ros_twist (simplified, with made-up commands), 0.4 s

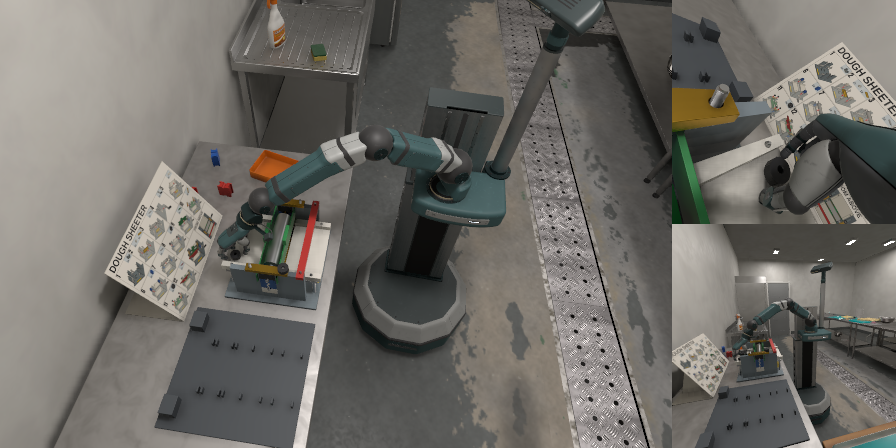R 433 -633 120, -1 -1 -100, 51 -86 0, 29, tips 15 16 124, 15 78 125, 7 43 70. Base. Camera 1114 -198 1305, -59 -10 -80, -19 98 2

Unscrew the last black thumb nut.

twist: {linear: {x: 0.001, y: 0.003, z: 0.042}, angular: {x: 0.00, y: 0.00, z: 0.00}}
gripper: {position: 0.030}
thumb: {thumb_x: 0.000, thumb_y: 0.000, thumb_z: 0.000}
index: {index_x: 0.000, index_y: 0.000, index_z: 0.000}
middle: {middle_x: 0.000, middle_y: 0.000, middle_z: 0.006}
cmd_vel: {linear: {x: 0.000, y: 0.000}, angular: {z: 0.000}}
